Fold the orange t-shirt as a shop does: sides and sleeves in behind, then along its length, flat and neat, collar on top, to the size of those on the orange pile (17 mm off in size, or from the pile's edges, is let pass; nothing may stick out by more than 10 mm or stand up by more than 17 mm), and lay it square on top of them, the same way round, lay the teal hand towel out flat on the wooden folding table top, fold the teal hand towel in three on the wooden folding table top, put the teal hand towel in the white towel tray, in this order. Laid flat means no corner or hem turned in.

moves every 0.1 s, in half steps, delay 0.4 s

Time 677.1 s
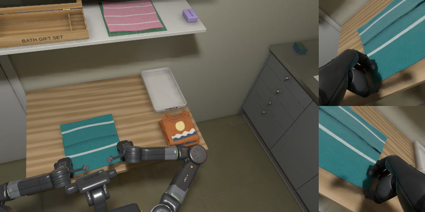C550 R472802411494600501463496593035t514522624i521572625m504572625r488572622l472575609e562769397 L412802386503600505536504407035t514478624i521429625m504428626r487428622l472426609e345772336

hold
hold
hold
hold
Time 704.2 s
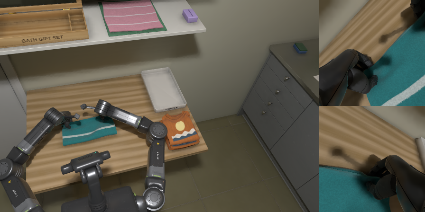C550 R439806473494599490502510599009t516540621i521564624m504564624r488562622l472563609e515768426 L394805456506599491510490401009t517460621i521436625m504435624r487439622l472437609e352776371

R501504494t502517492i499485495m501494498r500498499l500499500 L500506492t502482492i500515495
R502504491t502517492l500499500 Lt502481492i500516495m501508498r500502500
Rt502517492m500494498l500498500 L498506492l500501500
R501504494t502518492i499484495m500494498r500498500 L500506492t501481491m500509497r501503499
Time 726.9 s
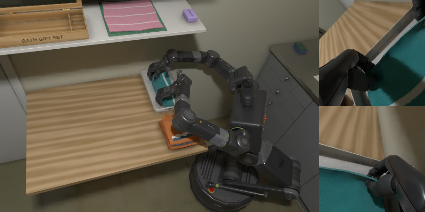C550 R511802559500600495400500509001t519542623i522560627m504556625r487551622l472553609e608773586 L526802512499600505600500504003t514459623i523442626m504442626r487447622l472447609e547744432

R499496496t497491500i499503499m500505499r500505500l501505500 L497496497t501508500i499496499m500496500r500496500l500495500
R497496497t498494500m500502500r500502500l500502500 L497496497t501506500i500498499m500498500
R497496497t499492500i500505500m500503500r500504500l500505500 L497496497t501508500i500497500m500497500r500496500l500496500
R497496497t499493500i501504501m500503501r500504500l500504500 L495496497t500507500i501497500m500497500r500496500l500496500
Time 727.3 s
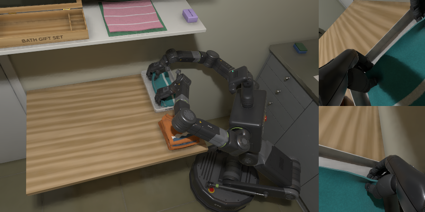C550 R510802558500600495400501508010t516535624i521560626m504559625r487559622l472560609e607772585 L525802512500600505600499504010t514465624i521440626m504440625r488441622l472440609e547744432

R497496497m500503500l500504500 L495496497t500506500m500497500
R495496497t500496500i500502500m500502500r500502500 L495496497i500498500m500498500r500498500l500498500
R495494497498500502500t501498500r500501500 L495494497500500502500t500498500
R495490495t501502500m500501500r500501500l500501500 L495490495t500495500i500501500m500501500r500504500l500504500
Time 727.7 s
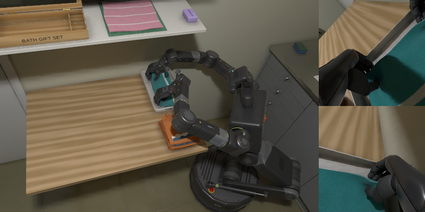C550 R510801558500600495400500508021t514528624i520563625m504563625r487563622l472565609e606772584 L524801512500600505600499504021t515472624i521437625m504437625r488436622l472434609e547744431

R497486495t501504500 L497486495t500490498i500503499m500503499r500506500l500506500
R494484493500500502500t501505500i500499500m500499500r500496500l500496500 L497484495500500502500t501488498i500506499m500504499
R495484495t501508498i500496499m500497499r500494500l500494500 L495484495t500494499i500503500r500503500
R495484495498500502500t501500500i500501500m500501500r500502500l500502500 L493484495499500504500t500499500m500501500
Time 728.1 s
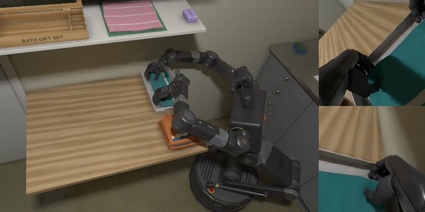C550 R508801557499600495400500508030t514522624i521567625m504567625r487567622l472569609e605772583 L523801512500600505600500504028t515476624i521434625m504434625r488433622l472431609e547745431

R493482495499500504500 L490484494t499503501i500498501m500498501r500499500l500499500
R493482495t500496501i500504501m500503501r500506500l500506500 L492482493499500504500t499506501i500496500m500496500r500495500l500495500
R490480494499500504500m500502500 L490480494t499508502i500494501m500494501r500492500l501492500
R490478494499500504500t500498500i500502500m500502500 L491478496499500504500t500505501i500496500m500497500r500494500l501495500
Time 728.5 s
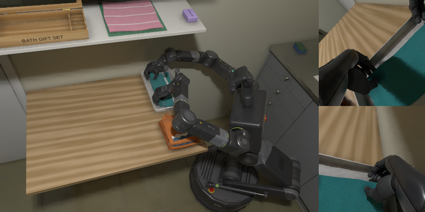C550 R507798556499600494400499508021t515529623i521565625m504565625r487563622l472565609e604771582 L522798511499600505600501504013t516466623i521438625m504437624r488439622l472437609e547744430

R490478494499500504500 L490478494499500504500t500504500i500496500m500497500r500495500l500495500
R492476493499500504500t500498500i500502500m500502500r500501500l500502500 L492478493499500506500t500502500i500498500m500499500r500498500l500498500e505488497
R492476493499500506500i500501500 L490476494499500506500t500503500i500498500m500498500r500498500l500497500e505488497
R492472491497500507500t500498500i500502500m500502500r500502500 L492472493497500507500t500503500i500498500m500497500r500498500l500497500e506488499
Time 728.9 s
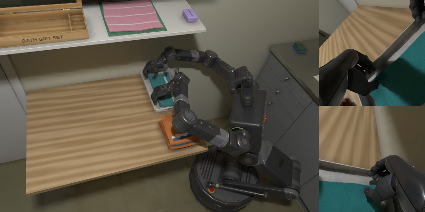C550 R505795556496600493400497508028t515525624i521569626m504568625r487570622l472571609e604770581 L520795510497600504600503504025t515473624i521433625m504432625r488433622l472431609e548742429

R494470493497500507500 L495470495497500507500i500498500l500498500e506488501
R499468494497500507500t500498500i500502500m500502500r500502500l500502500 L499470494497500507500t500503500i500497500m500498500r500497500l500498500
R503466497499500506500 L503468495499500506500
R508464498499500506500t500497500i500502500m500502500r500502500l501503500 L508464498499500506500t500502500i500498500m500498500r500498500l500498500
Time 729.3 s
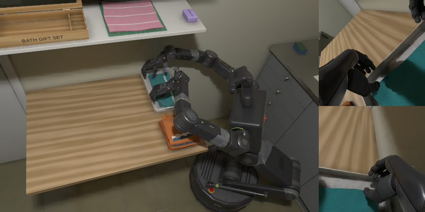C550 R503792555493600493400494508032t515524624i521570625m504570625r487570622l472573609e602768580 L518792509493600503600507504030t515476624i521431625m504431625r488430622l473428609e549740429

R512462499499500506500t500498500 L510462500499500506500l500498500
R515460501497500507500t500497500i500502500m500502500r500503500l500502500 L515460501497500507500t500502500i500498500m500497500r500498500l500497500
R519458502497500507500 L516458501497500505500l500498500
R518458500 L519458502497500505500
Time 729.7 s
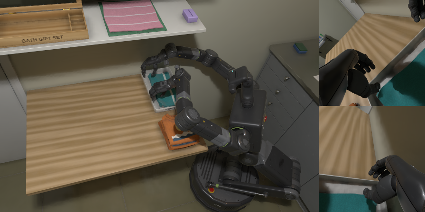C550 R502786554489599491401490508036t515522624i521572625m504572625r487573622l472575609e603767580 L517786509489599502599511503036t515479624i521428625m504428625r488427622l472425609e550737429

R514472499498500502500 L515470501
R508486498
hold
hold
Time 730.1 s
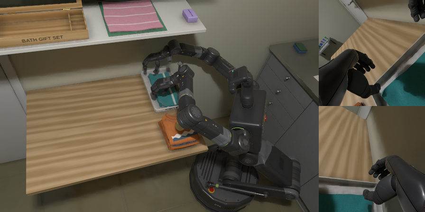C550 R505778554484598490401485508041t515519624i521575625m504575625r487576622l472577609e605764582 L519778509485599500599515503041t514481624i521425625m504425625r488425622l472422609e552734429

hold
R510490500t500499500i500501500m500501500l500501500 L510492500t501502500i500499500m500499500r500499500l500499500
R519484502500500502500t500498500i500503500m500503500r500502500l500503500 L519484502500500502500t501503500i500497500m500498500r500497500l500497500e509488504
R526478505 L528478504
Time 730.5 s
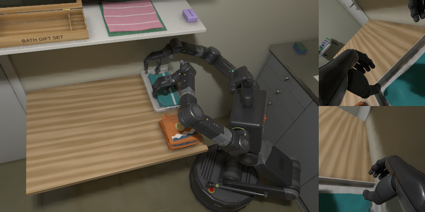C550 R506776554484598489402485508041t515518624i521575625m504575625r487576622l472577609e606763583 L520776509484599500599516503041t514481624i521425625m504425625r488425622l472422609e553732430

R530476506500500502500t500498500i500502500r500502500l500502500 L530476506t500503500i500497500m500498500r500497500l500498500
R534474507t500497500i500502500m500502500r500503500l500503500 L534476507500500502500t500503500i500498500m500497500r500498500l500498500
R536474506500500502500i500502500 L536474506i500498500r500498500l500498500
R541472508t501496500i500504500m500504500r500504500l500504500 L541472508498500502500t500503500i500497500m500497500r500497500l500497500
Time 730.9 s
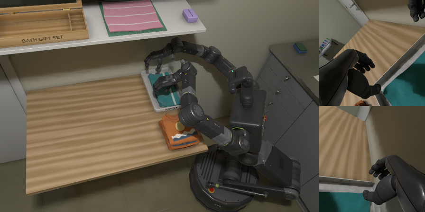C550 R508774555483598489402484508044t515517624i521577625m504577625r487577622l472579609e607763584 L522774510483599500599517503045t515483624i521423625m504423625r488423622l472420609e554731430

R543470509500500502500t501498500i500502500m500502500r500502500l500501500 L542472507498500502500
R545470509498500502500t500495500i500504500m500504500r500504500l500504500 L545472509t500504500i500496500m500496500r500496500l500496500
R545472509t500498500i500502500m500502500r500502500l501501500 L545472509500500502500t500502500i500498500m500498500r500498500l500498500
R547474508500500502500t500495500i500505500m500505500r500505500l501502500 L547472508500500502500t500505500i500495500m500495500r500495500l501496500
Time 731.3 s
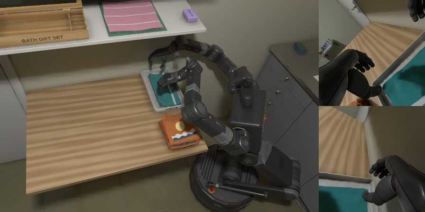C550 R514770557482598489402483508050t514515624i521579625m504579625r487580622l472582609e611762587 L529770511482598500598518503050t515486624i521421625m504420625r487420622l472418609e556728432

R549474510500500502500t500498500i500502500m500502500r500502500l500501500 L547472508t500502500i500498500m500498500r500498500l500499500e523478520
R549472510t500494500i500506500m500506500r501506500l500505499 L549474510498500502500t500506500i500494500m500494500r500494500l500495499
R549472508t500498500i500502500m500502500r501502500l500503500 L549474510t500502500i500498500m500498500r500498500l500498500
R547476508500500500500t500493500i500506500m500506500r500506500l500506498 L547478510t500507500i500494500m500494500r500494500l500494498
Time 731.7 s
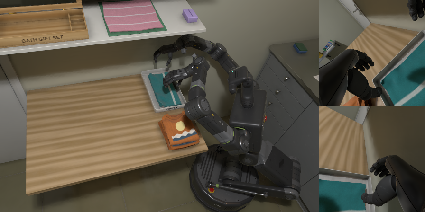C550 R522764559480597489402481509057t515511624i521583625m504583625r487584622l472586610e617761591 L537765514481598500598519503057t515489624i521417625m504417625r487416622l472414609e560725435

R545478509t500498500i500502500m500502500r500502500l500502499 L545480509t500502500i500498500m500498500r500498500l500499500
R545480509t500493500i500506500m500507500r500506500l500506498 L544480507t500507500i500494500m500494500r500494500l500495498
R542480507t500498500i500502500m500502500r500502500l500504499 L544480507500500502500t500502500i500498500m500498500r500498500l500499499
R540482506t500494500i500506500m500506500r500506500l499507497 L540482506t500506500i500494500m501494500r500494500l500495498
